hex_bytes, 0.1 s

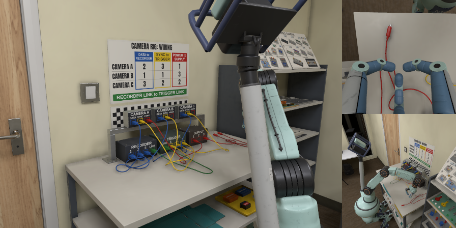R 430 354 1280, 12 93 -34, -99 8 -12, 18, tips 0 -17 133, 15 9 132, -15 9 132. Base. Camera 1296, 0 20 98, 100 0 0

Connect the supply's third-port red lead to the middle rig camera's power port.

81B7B482A825849684DF1800800800800800800800800800800800800
